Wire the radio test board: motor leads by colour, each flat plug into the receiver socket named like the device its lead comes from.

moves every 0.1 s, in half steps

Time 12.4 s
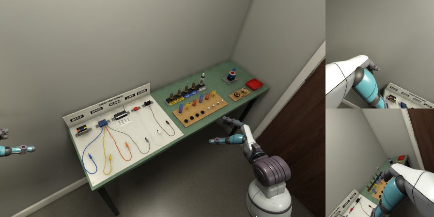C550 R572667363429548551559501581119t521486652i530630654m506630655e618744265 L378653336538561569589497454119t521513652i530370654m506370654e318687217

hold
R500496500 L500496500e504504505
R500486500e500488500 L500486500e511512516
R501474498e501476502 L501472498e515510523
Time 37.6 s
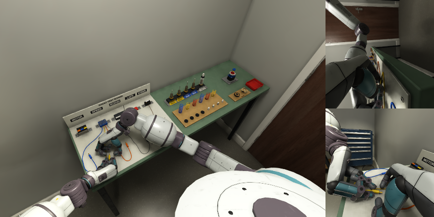C550 R439738366502589454400500496020t525526632i526579635m509554593e568717359 L443735357486550585402507480000t520454653i526430655m509444578e385657213

Rt499511502
Rt499509501 Lt503487496
hold
hold
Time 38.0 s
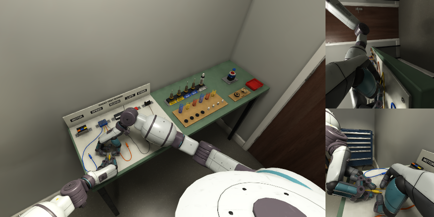C550 R439738366502589455400500496010t524536634i526579635m509554593e568717359 L443735357486550585402507480000t520454653i526430655m509444578e385657213

R501498502
R501490510t500501500
R501478525
R502462539502500501500 L500494500
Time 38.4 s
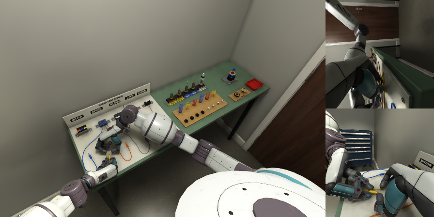C550 R439735369502589455400500496009t524538634i526579635m509554593e568715360 L443735357486550585402507480000t520454653i526430655m509444578e385657213

R506452546503504503500 L498488501
R509450549509510510500 L496478499
R510452553515516519500 L491470498500498500500
R511456555520520521500 L486462502497492490500
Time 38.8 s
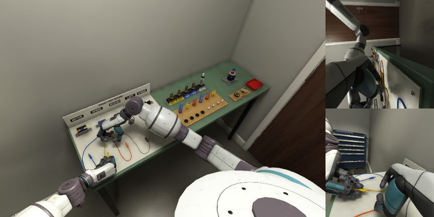C550 R441724381489592463401490505009t524538634i526579635m509554593e571712364 L441730357485550585403508478000t520454653i526430655m509444578e384654212

R509460558520522521500 L483460507493484481500
R504464559520520521500 L480462512492480477500
R502468562518520522500 L479466514491478474500
R499470566518520522500 L477470515491478474500
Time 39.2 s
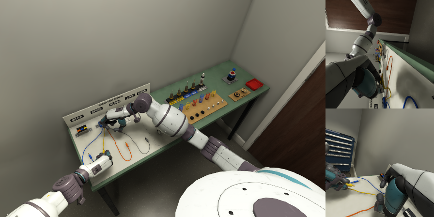C550 R441716395470593480405473517009t524538634i526579635m509554593e579714364 L437722359483559579410523463000t520454653i526430655m509444578e383651211

R498474569520520521500 L475472515491478474500
R496480568520522521500 L476474517491476474500
R492484569521522523500 L476476519491476474500
R486488570521520523500 L474476519491476474500
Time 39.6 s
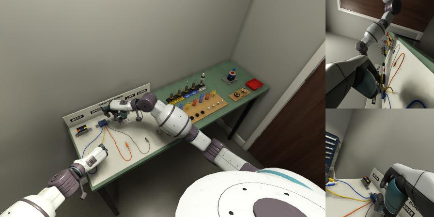C550 R439711411453588499415455526009t524538634i526579635m509554593e582716361 L432717363482569570424536446000t520454653i526430655m509444578e383651210

R483494573520520521500 L472478520491476474500
R476504571520522521500 L475480521491478474500
R471510568520520521500 L475482521491478474500
R468516556517518518500 L473482522491476474500
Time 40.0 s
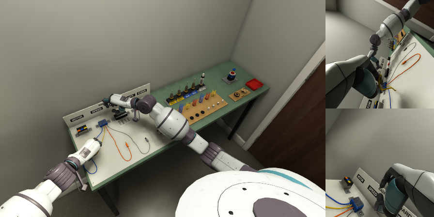C550 R433711427442579518427439530009t524538634i526579635m509554593e578720358 L426713367486577562443545431000t520454653i526430655m509444578e383651212

R469520546515516517500 L471484524491476474500
R471522531512512513500 L473486524491476475500
R477520521508510508500 L473486524491476475500
R484512511505506505500 L471486524491476474500
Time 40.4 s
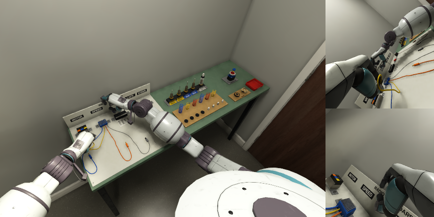C550 R428715434438573529434431531009t524538634i526579635m509554593e572722354 L420710372492584553466548419000t520454653i526430655m509444578e383652215

R493506504 L471486524491478474500
L472488526491478475500
R500502500 L472490526491476474500
L472494526491476474500
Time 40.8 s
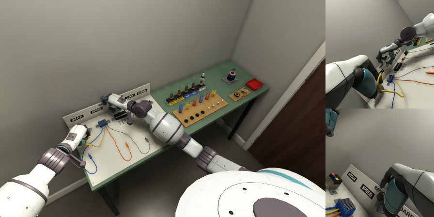C550 R427715434437572530435431531009t524538634i526579635m509554593e571723353 L414708378501589546490546412000t520454653i526430655m509444578e384653219

L472494526491476475500
L470494527491476475500
L471494529491476474500
L472496528491476474500
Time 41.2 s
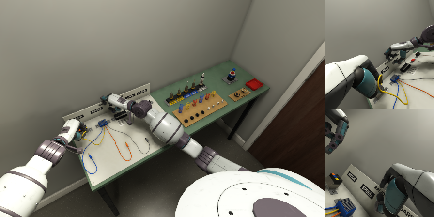C550 R427715434437572530435431531009t524538634i526579635m509554593e571723353 L409707383512591540515538409000t520454653i526430655m509444578e384654225

L472498528491476474500
L473502530491478474500
L472502533491478475500
L472504533489476476500
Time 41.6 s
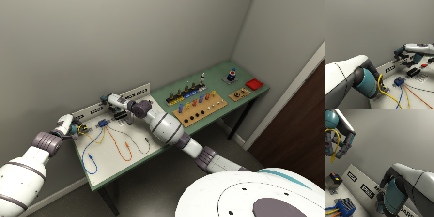C550 R427716434437572530435431531009t524538634i526579635m509554593e571723353 L403708390523590536537526411000t520454653i526430655m509444578e385655232

L473508532489476474500
L473510532491476474500e506502538
L474512534491476475500
L477516537492480479500
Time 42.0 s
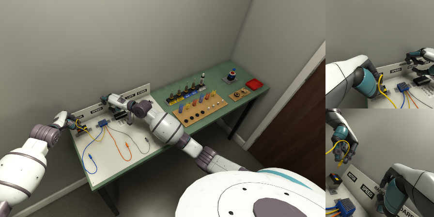C550 R427715434437572530435431531009t524538634i526579635m509554593e571722353 L398710397535587534556510418000t520454653i526430655m509444578e386656240

L479524537493484483500
L484524533495490491500
L489520528
L494512516500498500500
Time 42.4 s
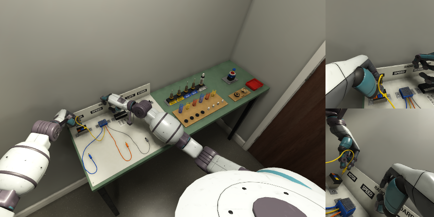C550 R427716434437572530435431531009t524538634i526579635m509554593e571723353 L395715404539586534561504421000t520454653i526430655m509444578e389659249

L498506507
hold
hold
hold
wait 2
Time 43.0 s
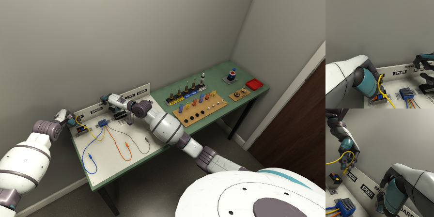C550 R427716434437572530435431531009t524538634i526579635m509554593e571722353 L395715405539586534561504421000t520454653i526430655m509444578e389660250

L501500498
hold
L500500500
hold
hold
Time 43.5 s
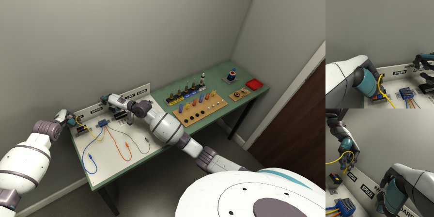C550 R427716434437572530435431531009t524538634i526579635m509554593e571722353 L395715404538586534561504421000t520454653i526430655m509444578e389660249

R494502479500514500500
R493502460500528500500e441560396
R492504455500534500500e433560382
R493498460502534499500e430546386
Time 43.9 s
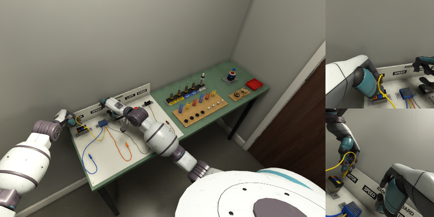C550 R426716428444572540442431543009t524538634i526579635m509554593e562731337 L395715404539586534561504421000t520454653i526430655m509444578e389660249

R494504464502534499500e428536387
R495504466502536499500e426524389
R495502466502536499500e427514391
R495502466499536498500e426506396
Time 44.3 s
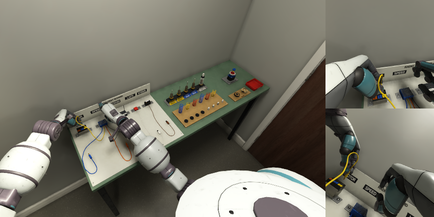C550 R426716421455572553454431555009t524538634i526579635m509554593e548737315 L395715404539586534561504421000t520454653i526430655m509444578e389660249

R493502467499536498500e430498403
R493502467502536499500e434492410
R493504467502536499500e441488421
R492504465501534498500e449484435
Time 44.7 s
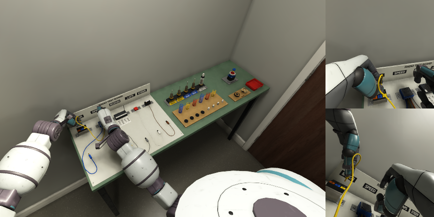C550 R425717414470572562470431565009t524538634i526579635m509554593e535736297 L395715404539586534561504421000t520454653i526430655m509444578e389660249

R492502465501534498500e458482453
R492500463499534498500e467484472
R492502463500534500500e475488490
R492500465502530499500e482490503
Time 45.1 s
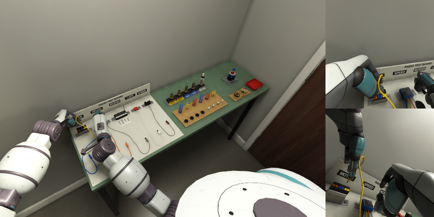C550 R424717407486572568486431571009t524538634i526579635m509554593e528733290 L395715404539586534561504421000t520454653i526430655m509444578e389660249

R496502476501520498500e491494513
R497500490499510498500e498496517
Re501498512
hold
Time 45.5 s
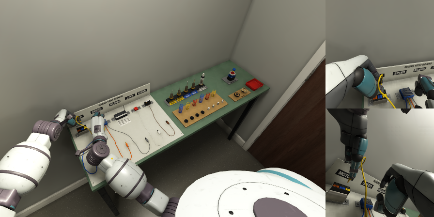C550 R424717405491572569490431571009t524538634i526579635m509554593e527732293 L395715404538586534561504421000t520454653i526430655m509444578e389660249

hold
R499500498
hold
hold
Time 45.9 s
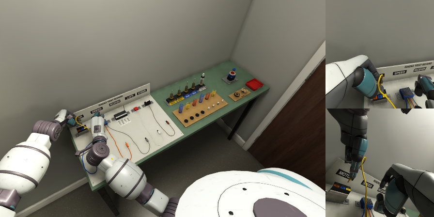C550 R424717405491572569490431571009t524538634i526579635m509554593e527732293 L395715404539586534561504421000t520454653i526430655m509444578e389660249

L511504503496500499500
L521510507491500498500
L516512506493500498500
L505512503e500496508
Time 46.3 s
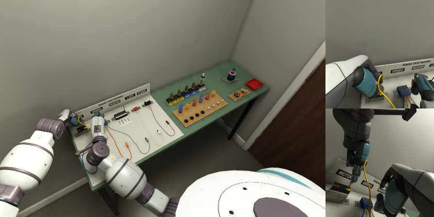C550 R424717405491572569490431571009t524538634i526579635m509554593e527732293 L398717405540587530561500421000t520454653i526430655m509444578e390660252

L500510500
L500506500
L500506500
L500508500
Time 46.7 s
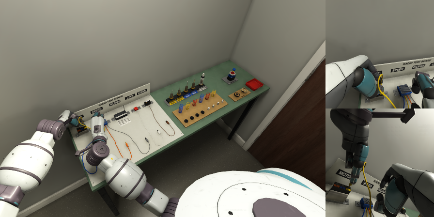C550 R424717405491572569490431571009t524538634i526579635m509554593e527732293 L398719405540587530561500421000t520454653i526430655m509444578e390660252

hold
L500506500
L500506500
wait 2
L500510500t504481493i503522491m500500501
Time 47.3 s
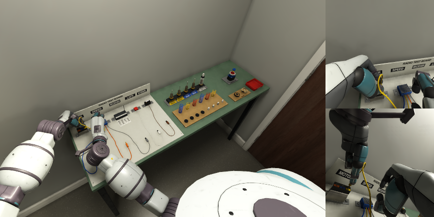C550 R424717405491572569490431571009t524538634i526579635m509554593e527732293 L398719405540587531561500421000t520454653i526430655m509444578e390660252

L500516500t504477492i503525490
L500520500t504477491i503525489
L498520501i501525489
L498522501m500500499
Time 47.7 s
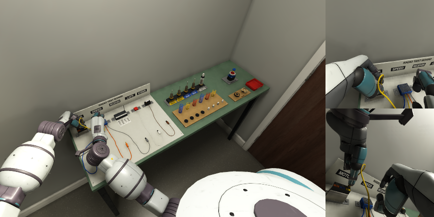C550 R424717404491572569490431571009t524538634i526579635m509554593e527732293 L398720405540586531561500421000t519453652i527431655m509444579e390661252

L501528502498500501500
L500528500
hold
hold
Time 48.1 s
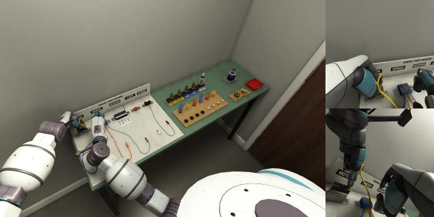C550 R424717404491572569490431571009t524538634i526579635m509554593e527732293 L398721405540587531561500421000t518453652i524431655m509444578e390662253

hold
L499520498
Lt505479493i504523491
L498514499
L498508499t505480493i504522491
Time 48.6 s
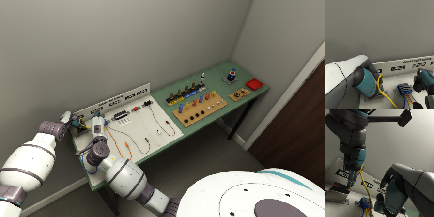C550 R424717404491572569490431571009t524538634i526579635m509554593e527732293 L398721405540587531561500421000t518454652i524431655m509444578e390662253

L499504498
L499500498i504521491
L499496498t505481494
L499494498
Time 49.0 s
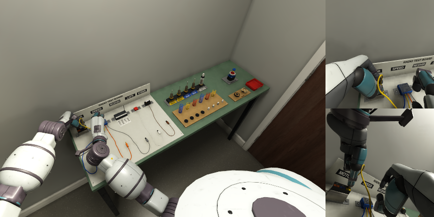C550 R424717405491572569490431571009t524538634i526579635m509554593e527732293 L398721405540587530561500421000t518453652i526431655m509444578e390661253

hold
hold
L498498499t505484495i502518493m500501501
L499500498t504494498i500507497m500501506
L499500498t503505500i498495499m500500509
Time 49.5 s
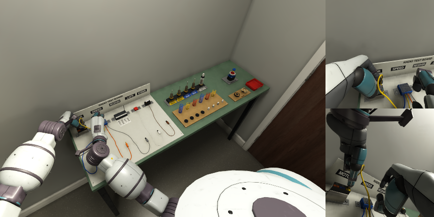C550 R424717405491572569490431571009t524538634i526579635m509554593e527732293 L398721405539587530561500421000t518454653i525430655m509445580e390661253

Lt503509501i498491500m500501513
Lt504510501i499491500
L499498498m500501505
L497492497t501502500i500498500m500500502
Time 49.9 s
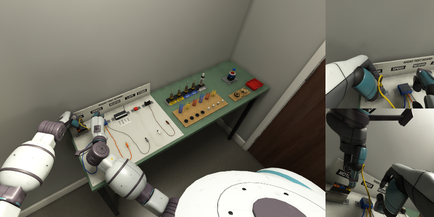C550 R424717405491572569490431571009t524538634i526579635m509554593e527732293 L398721405539587530561500421009t522463653i523421655m509446592e390661252

L492480492
L484468488t499499500e492480486
L482458486e490474486
L482458486e491478484
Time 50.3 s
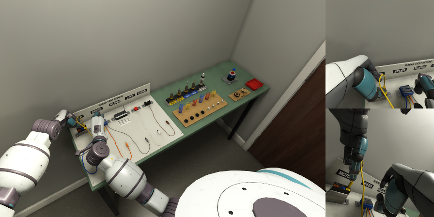C550 R424717405491572569490431571009t524538634i526579635m509554593e527732293 L395714403539587530561500421009t522463653i524421655m509446593e389657250

L484466488e492484488
L490478492
L497492497
hold
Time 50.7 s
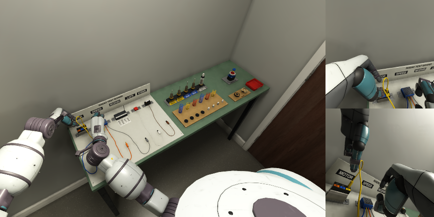C550 R424717405491572569490431571009t524538634i526579635m509554593e527732293 L393709401539587530561500421009t521463653i524421655m509446593e387655248

L498498501
hold
hold
L501496479501508510500
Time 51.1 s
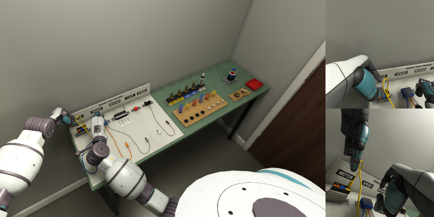C550 R424717405491572569490431571009t524538634i526579635m509554593e527732293 L392709401539587530561500420009t521463653i524421655m509446593e387655248

L501490456503514520500
L500486446504516524500
R501498498500498500500 L504488445503518526500
R507494494495486495500e530512525 L507492450503520526500
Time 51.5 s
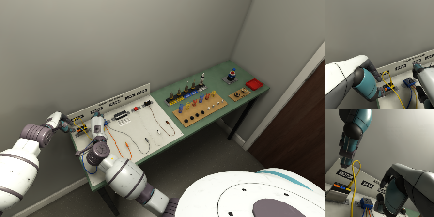C550 R424717404490573568488431572009t524538634i526579635m509554593e527732293 L392706389525592529549513414009t521463653i524421655m509446593e385653237

R511488489490474492500e555520556 L508494454503520526500
R511484487487468491500e565518580 L511494456503520526500
R506486484485466490500e567510594 L511496456503518526500
R504486482485464490500e566500604 L511496458503518526500
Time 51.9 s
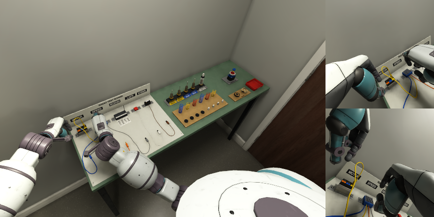C550 R425714401481579558467439572009t524537634i526579635m509554593e540736308 L394705379510595529532525409009t521463653i524421655m509446593e383651226

R500488484485464490500e563488611 L511498458503520526500
R498492486483464490500e561476616 L512498459503520526500
R498492486483464490500e557464619 L514498461505518526500
R498494484483464490500e555454620 L517502462503518526500
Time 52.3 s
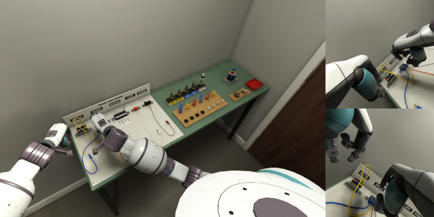C550 R424713397474586543445450567009t524537634i526579635m509554593e553731331 L396705370494595532513532406009t521463653i524421655m509446593e383649217

R496496485484466488500e551444619 L515502463503520526500
R494496487485466490500e547434614 L515500465503520526500
R494496487483464490500e537440591 L515502463503518526500
R494498487481464491500e521452563 L517504464503518526500
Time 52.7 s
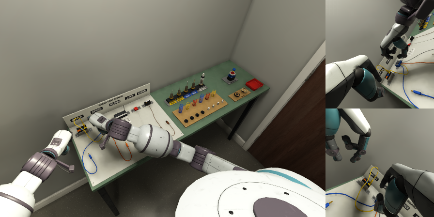C550 R423713393473592527425462555009t524537634i526579635m509554593e562719354 L398705363480591536493535407009t521463653i524421655m509446593e383648208

R492500486483464490500 L518506466503520526500
R488498487483466490500 L516506467503520526500
R488500487483466490500 L518508468505518526500
R486500487485464490500 L519508470505518526500
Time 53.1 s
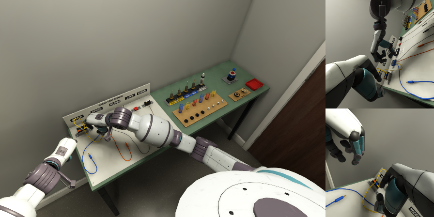C550 R421713389476597510411474538009t524537634i526579635m509554593e563712362 L402706356468584543472535411009t521463653i524421655m509446593e384648200

R486504487485464490500 L519510472503518526500
R486504487483466490500 L519512472503518526500
R486506487483466490500 L521512471503520526500
R484506486485466490500 L522512473503520526500
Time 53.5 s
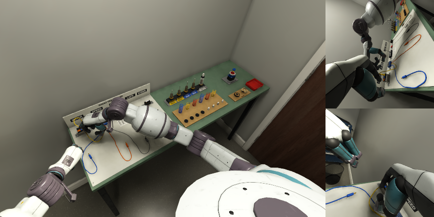C550 R418715385483598494403484516009t524537634i526579635m509554593e559704367 L406708350458575551453530417009t521463653i524421655m509446593e385648194

R483508484485466490500 L522512475503518526500
R481510484485466490500e461458517 L521516478503518526500
R482512486485466490500 L523518479503518526500
R482510488485466490500 L524520481503520526500
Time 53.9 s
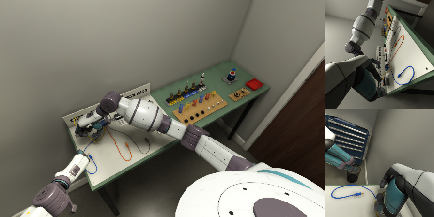C550 R415717381494598480401492491009t524537634i526579635m509554593e550696370 L411711345451564559437521425009t521463653i524421655m509446593e387649190

R481514484485468490500 L526522482503520526500
R479516485487468489500 L525524487505518528500
R477520485487466489500 L526528491505518526500
R477522485487466489500 L530532496503514520500e500512506
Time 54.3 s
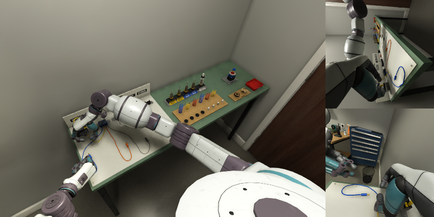C550 R411721377508595470406498467009t524537634i526579635m509554593e536689367 L416716343448552568424510435009t521463653i524421655m509446593e388652187

R477524485487468489500 L532534502501510512500e500518515
R477530483489472491500e417442475 L527530507500506506500
R477532483492476492500e420436472 L519524507
R482532486495486495500e442452478 L512514505
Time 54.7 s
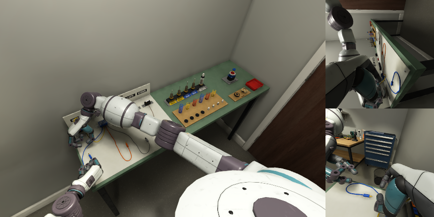C550 R407727373521591465414500449009t524537634i526579635m509554593e518676362 L421722345449550570422506438009t521463653i524421655m509446593e388656191

R485530490e470474488 L504506501
R493522496e491490498 L502502499
R498508499e499494502
Re501498504
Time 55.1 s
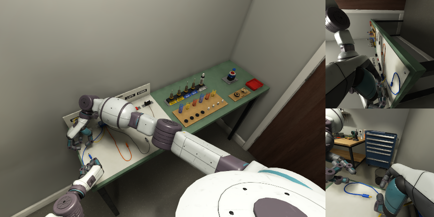C550 R405730373521591465414500448009t524537634i526579635m509554593e514672360 L422722345449550570422506438009t521463653i524421655m509446593e388657191

hold
hold
hold
R514514484498500499500e525516514 L500512516
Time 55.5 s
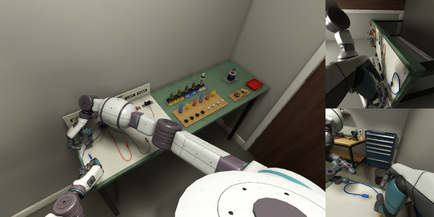C550 R405731372521591465414500448009t524538634i526579635m509554593e514672360 L422722345449550570422507438009t521463653i524421655m509446593e388657191

R528528467495500497500e546534523 L502522531500498500500
R531540469495500495500e542540516 L502528539
R524538475493498496500 L502524539
R516534481 L500522531
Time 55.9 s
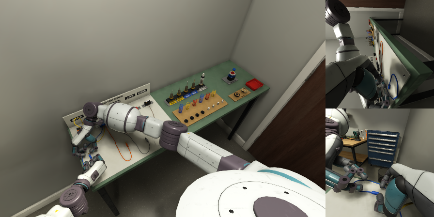C550 R411738366524589461415500448009t524537634i526579635m509554593e521680363 L422728353448550569422506437009t521463653i524421655m509446593e387662199

R508526490 L498516523
R503514497 L499510513
hold
hold
hold
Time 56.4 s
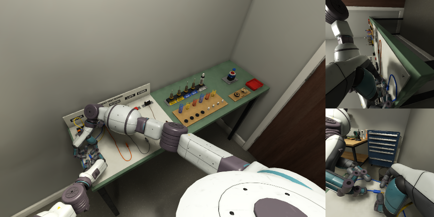C550 R412740365524589461415500447008t525538633i526579635m509554593e522681362 L422730355448550569422506437009t521463653i524421655m509446593e388665202

R501504498t499501501i500497500
R501502498t499503501i500495500
Rt500503501
Rt500503500i501495500
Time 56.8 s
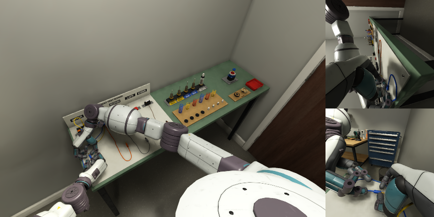C550 R412740365524589461415500447004t524541633i527575635m509554593e522682363 L422729355448550569422507437009t521463653i524421655m509446593e388665202

Rt500503500i501495500
Rt500503500i501495500
Ri500495500
Rt499503500i500495500
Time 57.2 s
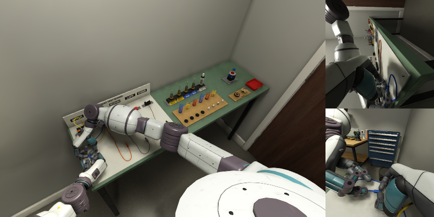C550 R412740365524589461415500447000t525543633i527569636m509554593e522682363 L422729355448550569422507437009t521463653i524421655m509446593e388665202

Rt499504500i500495500
Rt499500499i500499499
Rt500502499i501498498m500500497
Rt500503498i501497497m500499496
